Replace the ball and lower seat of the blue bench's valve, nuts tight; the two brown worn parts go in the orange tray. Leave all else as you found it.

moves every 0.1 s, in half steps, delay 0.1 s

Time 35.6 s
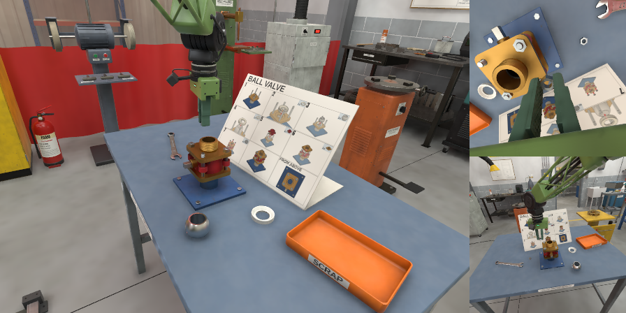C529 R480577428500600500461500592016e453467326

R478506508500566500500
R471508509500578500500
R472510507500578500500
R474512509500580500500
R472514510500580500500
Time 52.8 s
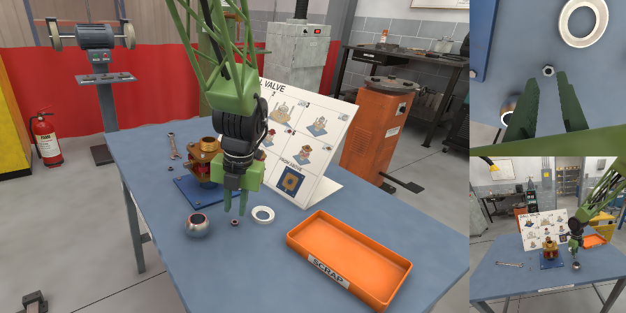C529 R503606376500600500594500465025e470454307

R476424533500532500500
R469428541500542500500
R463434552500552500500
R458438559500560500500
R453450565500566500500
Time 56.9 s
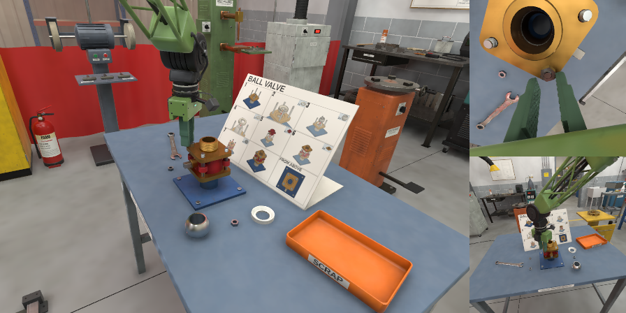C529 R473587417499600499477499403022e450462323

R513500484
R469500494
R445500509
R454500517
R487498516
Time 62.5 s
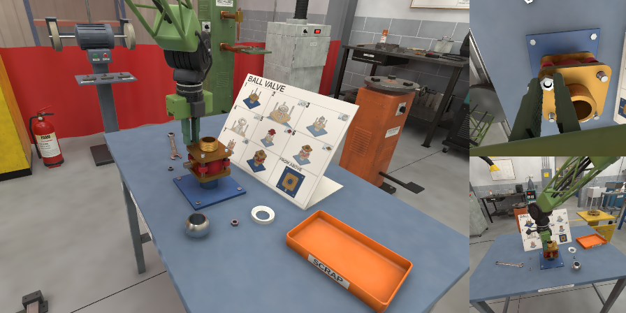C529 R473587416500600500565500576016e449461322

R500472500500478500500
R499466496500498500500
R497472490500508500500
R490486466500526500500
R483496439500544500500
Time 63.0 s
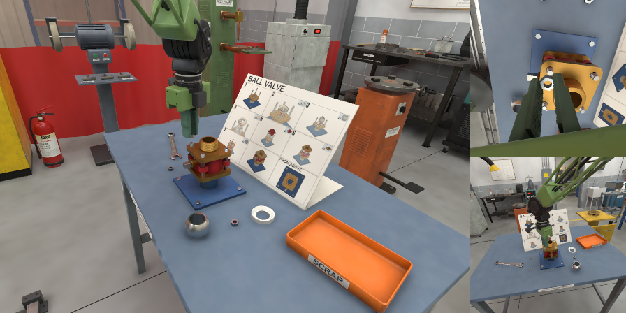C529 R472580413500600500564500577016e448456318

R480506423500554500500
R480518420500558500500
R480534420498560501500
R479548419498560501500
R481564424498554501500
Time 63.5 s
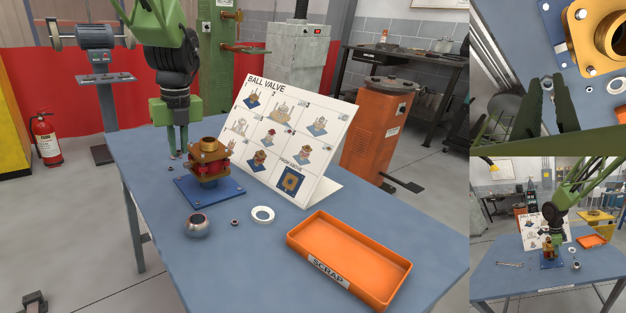C529 R467587392500600500594500534016e446447308

R482574434500548500500
R486580449500540500500
R489582459500530500500
R495582473500520500500
R496576483500512500500
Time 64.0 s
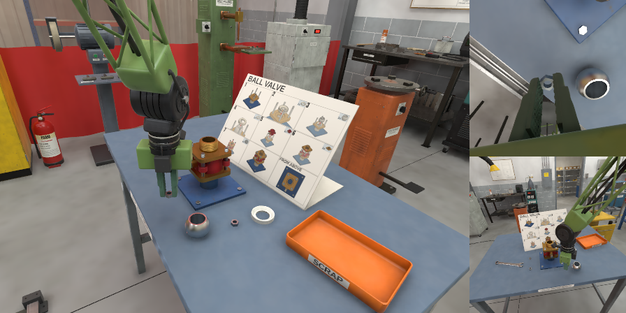C529 R464608379500600500600500501016e447451313

R498562491498506501500
R499548496
R499532498500502500500
R499520498
R500510500
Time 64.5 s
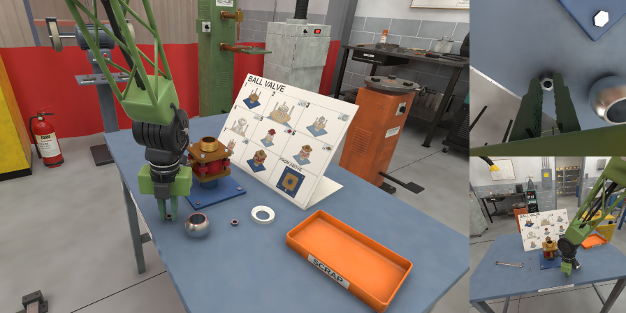C529 R463620377500600500600500498016e449458319

hold
hold
R500500500
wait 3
R500500500500500500510
R500500500500500500509
hold
hold
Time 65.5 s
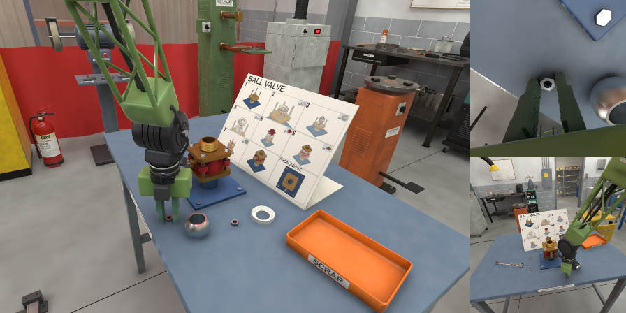C529 R463620377500600500600500498025e449458319

R500496500
R501480502
R501458502
R501428502
R501408502500502500540
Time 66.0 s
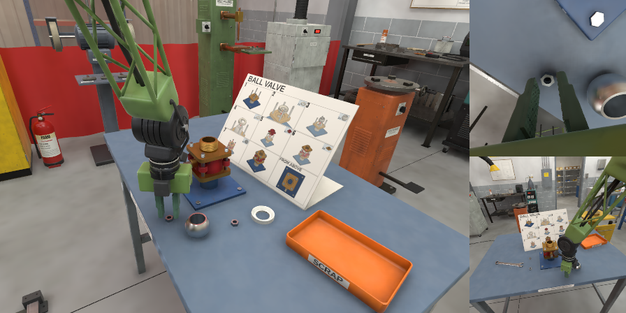C529 R463614378500600500600500498025e448453314

R506404508500506500500
R511412517500514500500
R518418531500524500500
R525416542500534500500
R535422554500544500500
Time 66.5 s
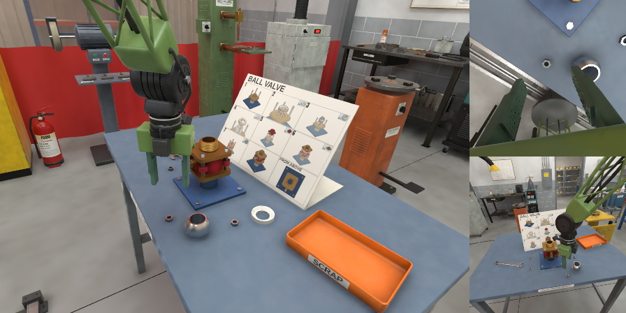C529 R466590383500600501599500484065e446443304

R542432566500554500500
R547446578500560500500
R551460583498564501500
R552478584500566500500
R550490581500564500500
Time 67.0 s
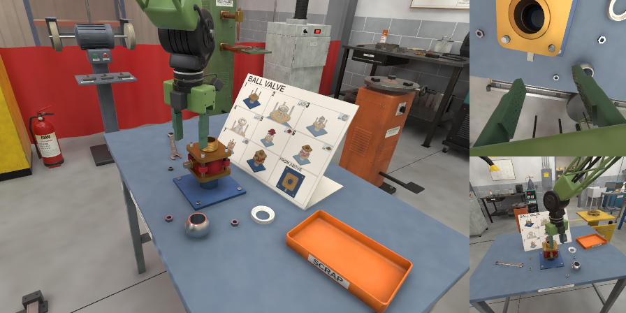C529 R478574402500600500577500436065e451450310

R537498563500548500500
R525502539502530499500
R511500517502514499500
hold
hold
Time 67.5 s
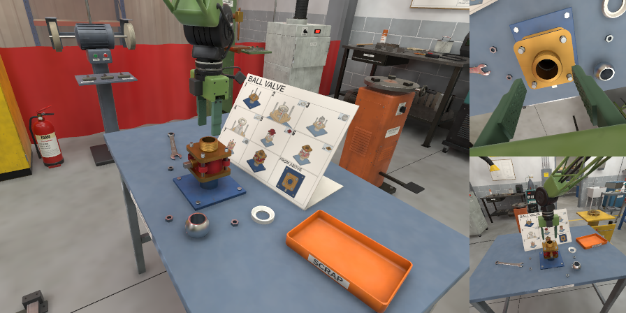C529 R485573414500600500553500415065e455456316

hold
R498512501
R498526501
R498540501
R499544498
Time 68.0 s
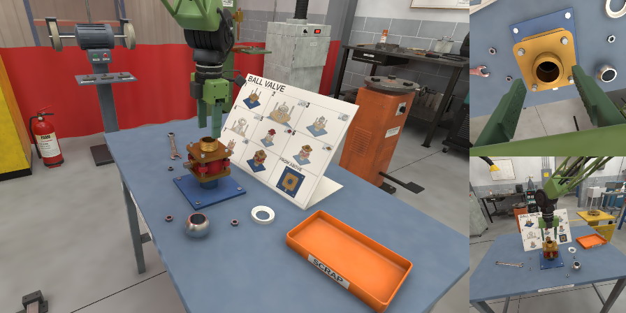C529 R485577414500600500553500415065e455458317

R499540498
R500532500
R500522500
R500514500
R500506500
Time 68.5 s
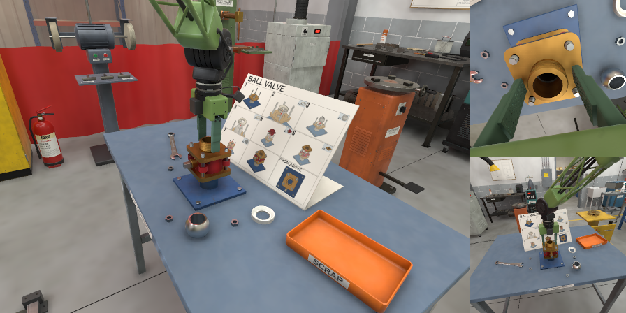C529 R485586414500600500553500415065e456461320

hold
R500500500500502500475
hold
R500500500500500500500
hold
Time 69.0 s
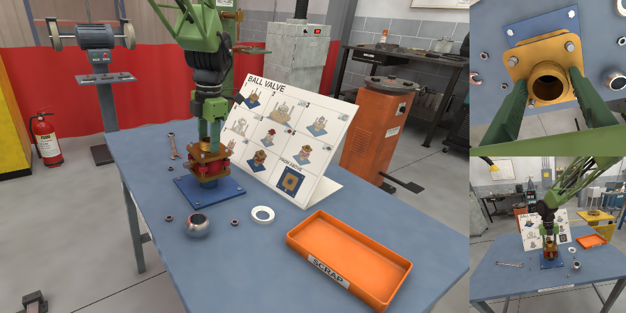C529 R485586414500600500553500415050e456461320

hold
hold
hold
hold
R500486500
R500470500
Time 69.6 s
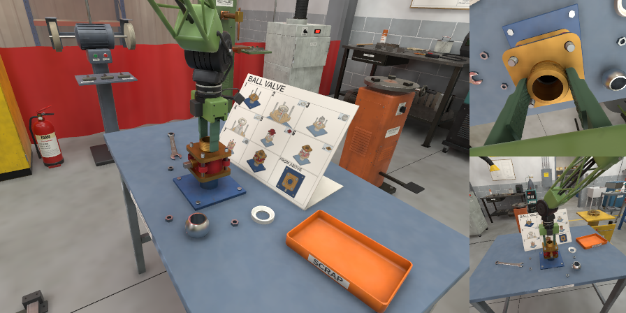C529 R485586414500600500553500415049e456461320

R502450499
R502440493
R510440471
R518450446
R527468420
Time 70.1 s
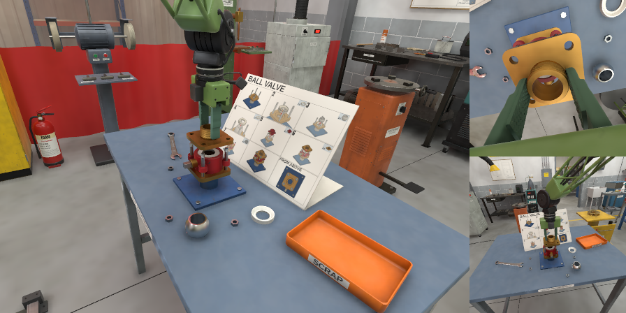C529 R487573408500600500553500415049e455453312

R533490405
R535504398
R535512398
R534522401
R533530402
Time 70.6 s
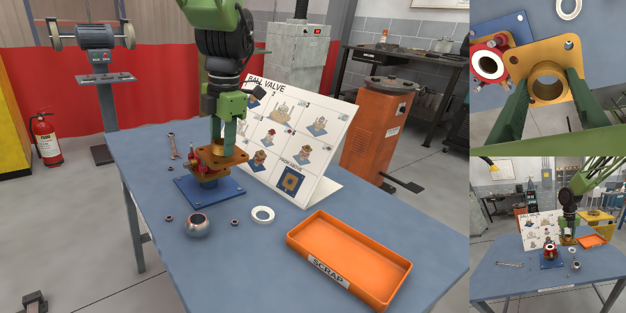C529 R496576382500600500553500415049e461442297

R530538408
R528546412
R526554421
R523560431
R520568439
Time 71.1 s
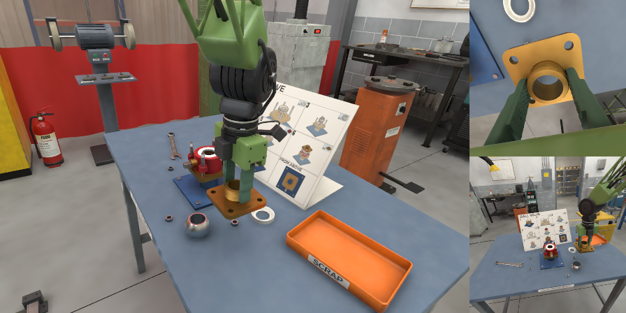C529 R504591360500600500553500415049e468441292

R516576447
R510574463
R506568476
R504554489
R501540494
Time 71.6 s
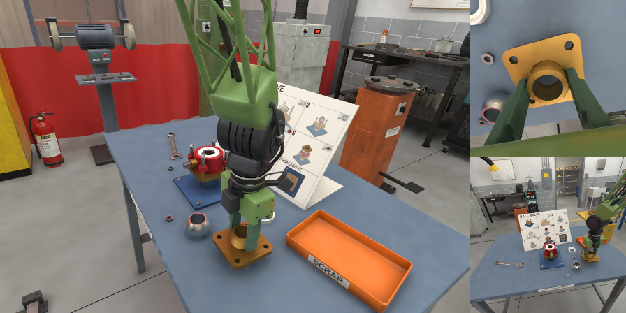C529 R507611351500600500553500415049e477449298

R500526497
R500514500
R500504500
hold
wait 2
R500494500
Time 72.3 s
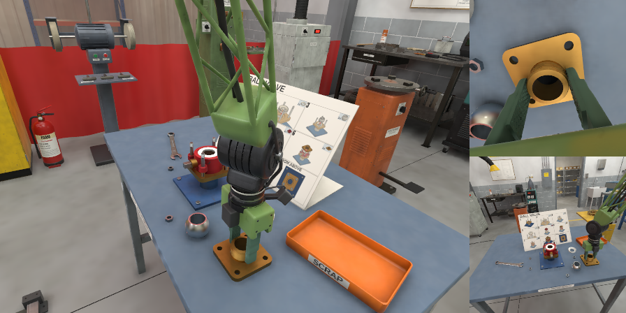C529 R507615351500600500553500415049e478452301

hold
hold
hold
R500500500500500500515
hold
hold
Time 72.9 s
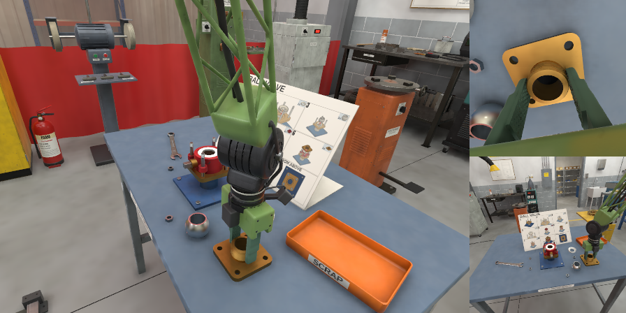C529 R507615351500600500553500415058e478452301

hold
hold
R500488500
R500470500
R498442501
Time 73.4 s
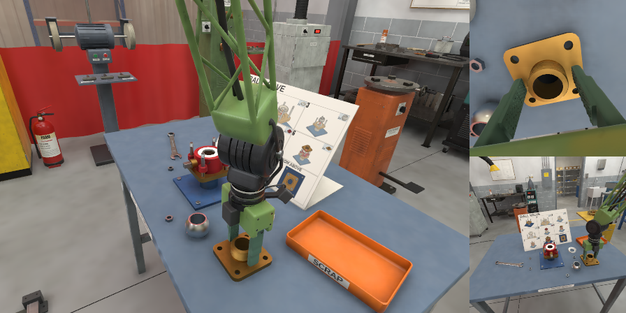C529 R507612351500600500553500415065e477450299

R497422505500500500530
R494416518
R489424533
R483436551
R479442562
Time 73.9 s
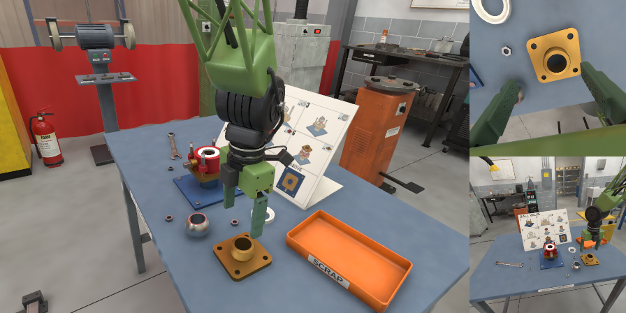C529 R505592358500600500553500415095e469441292

R476452575
R473460583
R469466591
R467474598
R467482601
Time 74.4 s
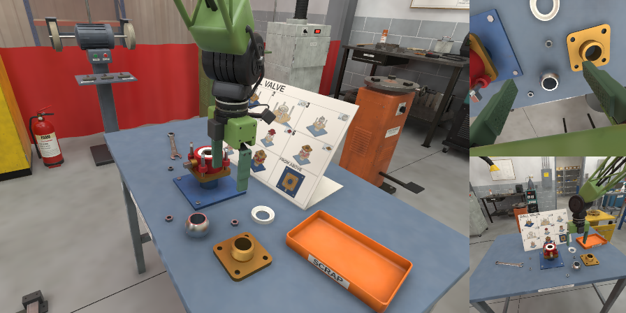C529 R497582380500600500553500415095e462444299

R467488601
R465494602
R465498602
R469502594
R474502579
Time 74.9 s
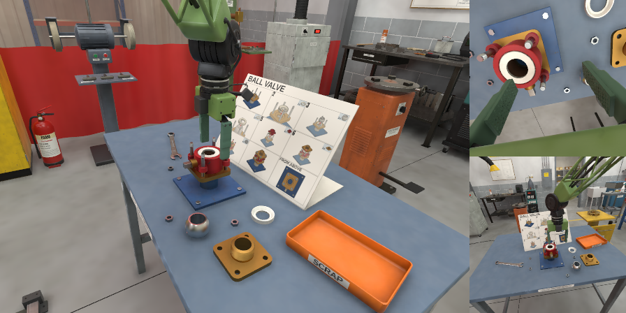C529 R488580404500600499553499415095e458453311

R483504551
R492508525
R496506508
hold
hold
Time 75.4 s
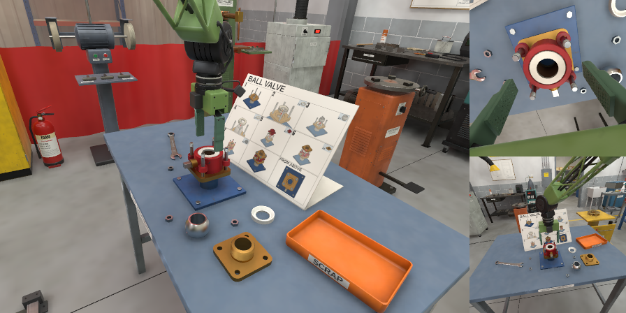C529 R485581414500600500553500415095e455459319

hold
R500512500
R500526500
R499540498
R499544498
R499540498
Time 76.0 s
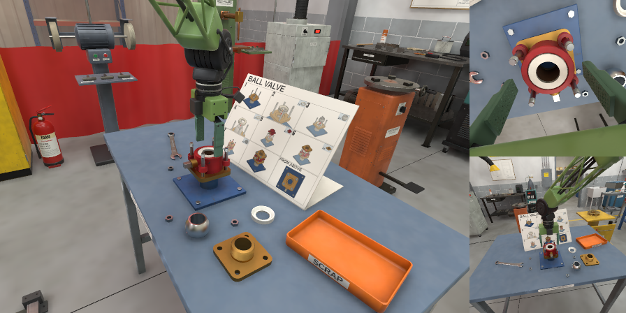C529 R485588413500600500553500415095e456462321

R500532500
R500520500
R500514500
R500508500
hold
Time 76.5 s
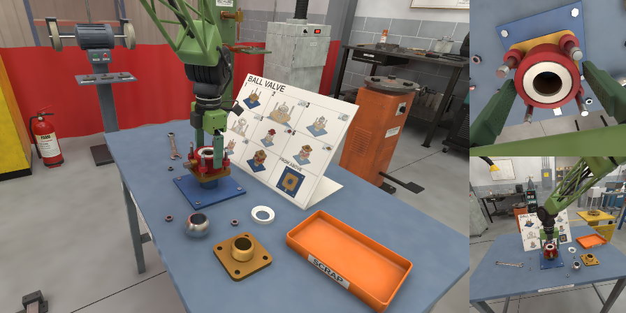C529 R484594413500600500553500415095e457465323

hold
R500498500500500500475
hold
hold
hold
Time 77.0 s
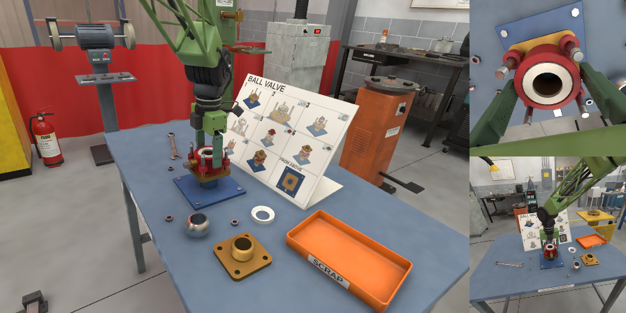C529 R484594413500600500553500415080e457465323

hold
hold
hold
hold
R500486500
R500470500
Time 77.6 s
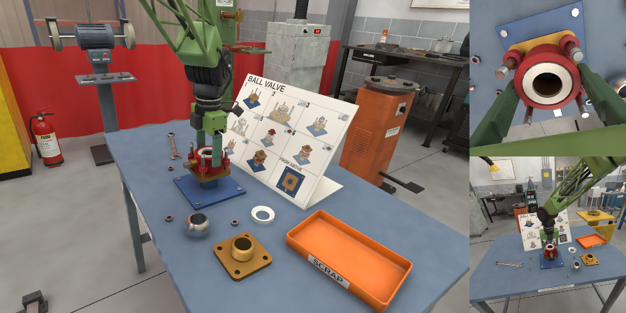C529 R485594413500600500553500415079e457465323

R500452500
R500444500
R500438500
R500436500
R500430497
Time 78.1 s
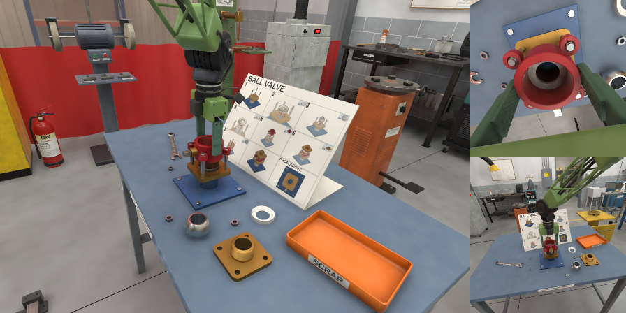C529 R485582413500600500553500415079e455459318

R505430493
R512438477
R522456458
R534480435
R544490419
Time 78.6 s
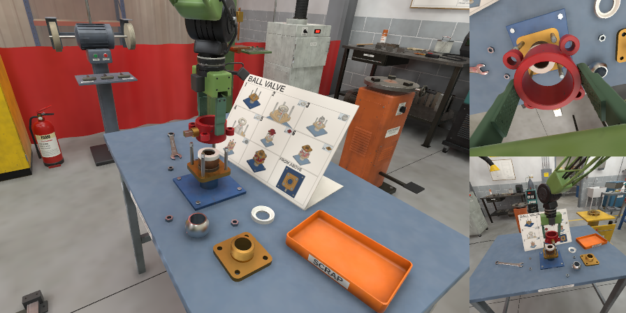C529 R488569407500600500553500415079e456450309

R550498406
R551500405
R551504402
R551506402
R551510405
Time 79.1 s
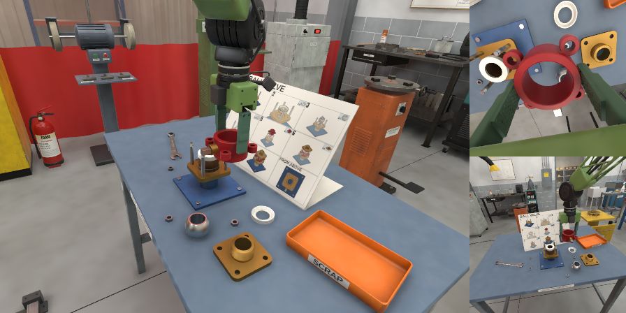C529 R502571383500600500553500415079e464441294

R550512406
R550518406
R550520406
R548526408
R548530411
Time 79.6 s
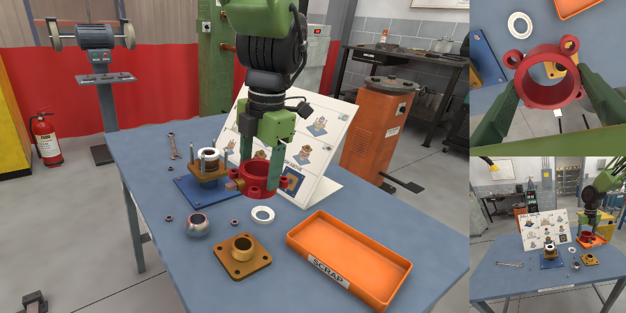C529 R516577358500600500553500415079e472436283

R548534411
R545540413
R541546419
R539552425
R534556438
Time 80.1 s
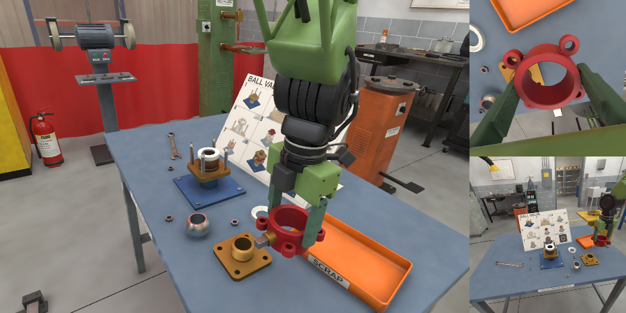C529 R529589335500600500553500415079e484438277

R527558449
R518556462
R512556474
R507548486
R504538492
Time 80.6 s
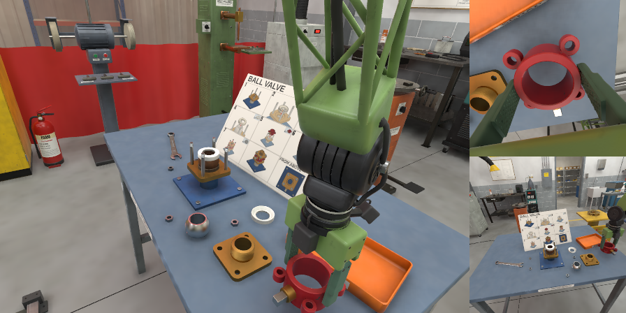C529 R535606325500600500553500415079e494445280

R500524497
R499514498
R497504500
hold
R500498500
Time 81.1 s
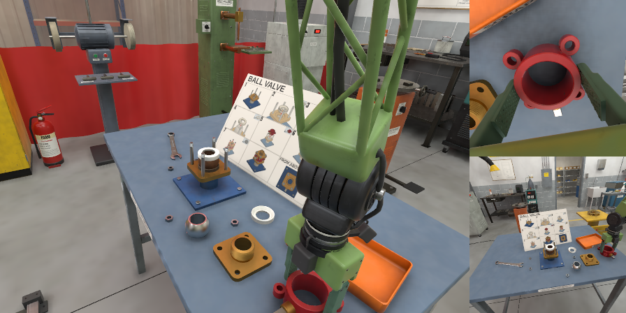C529 R535612324500600500553500415079e496448282

hold
R500494500
hold
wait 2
R500500500500500500515
hold
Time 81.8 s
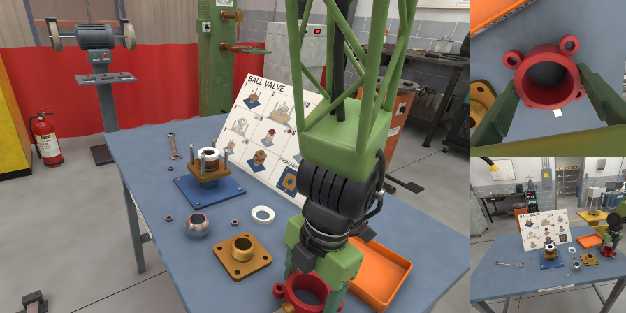C529 R535612324500600500553500415079e497448282

hold
hold
R500500500
R500486500
R500470500
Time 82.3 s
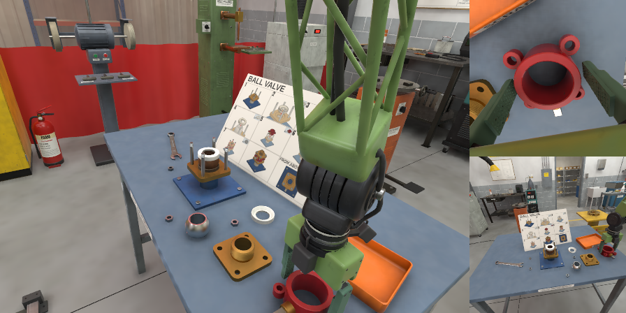C529 R535611324500600500553500415095e496447282

R498448501
R497434505500500500475
R491430518
R484438531
R474444550
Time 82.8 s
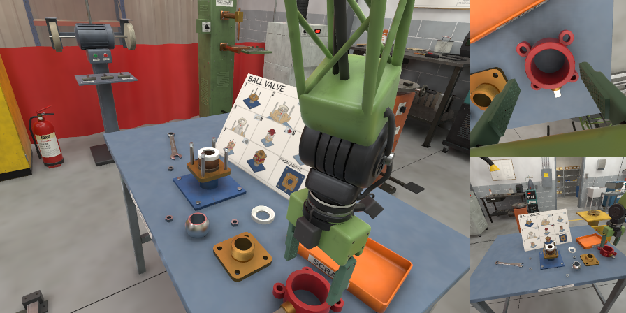C529 R534596327500600500553500415073e488439276

R466446562
R458450577
R454456585
R452462592
R452468592
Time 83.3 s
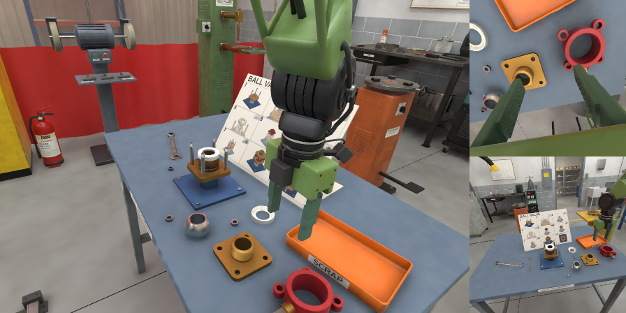C529 R523583346500600500553500415070e476437281

R450474594
R449478595
R449482598
R450484596
R449486595
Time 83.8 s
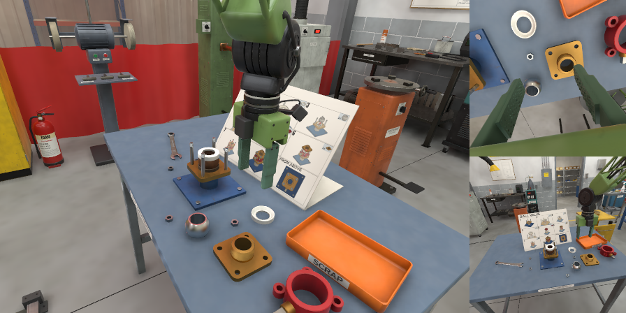C529 R509577371500600499553500415070e467441293

R447490596
R449494598
R449496598
R449502598
R447506596
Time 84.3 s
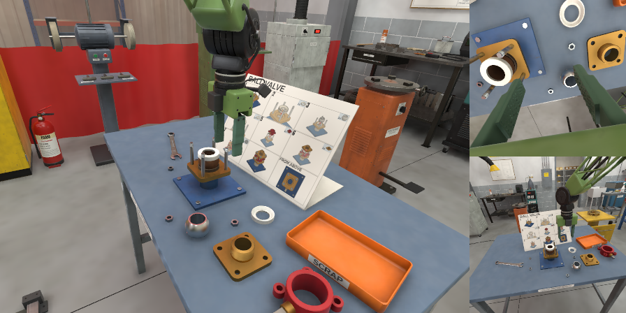C529 R495574396500600499553500415070e459450307

R456518584
R464530566
R478534542
R491532518
R498518504
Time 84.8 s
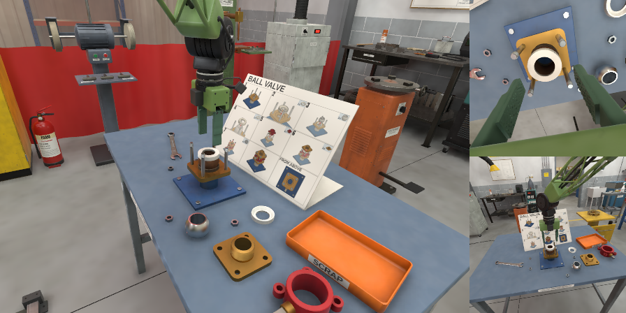C529 R485581413500600499553499415070e455459319

R500508500
hold
hold
R500514500
R500530500
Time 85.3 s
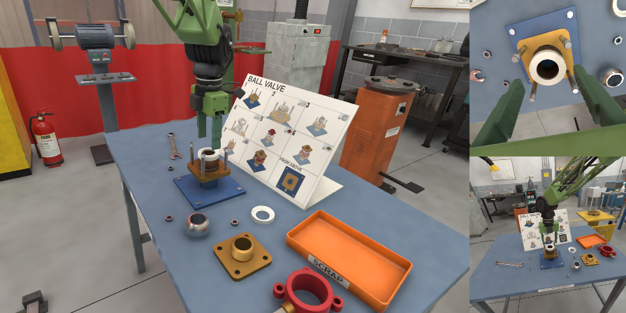C529 R485582414500600500553500415070e456460319

R500538500
R500536500
R500528500
R500520500
R500508500
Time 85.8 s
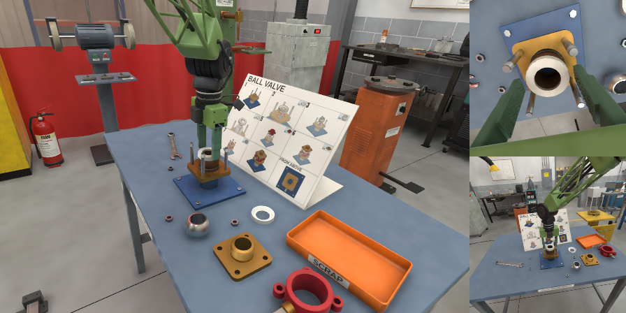C529 R485591414500600500553500415070e457464322

R500502500
R500502500500500500485
hold
hold
hold
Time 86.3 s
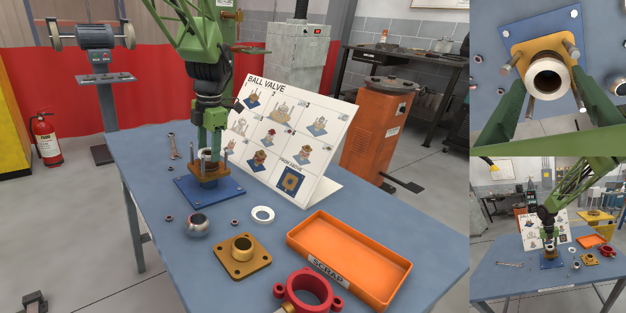C529 R485592414500600500553500415059e457464322

hold
hold
R500482500
R500464500
R500442500
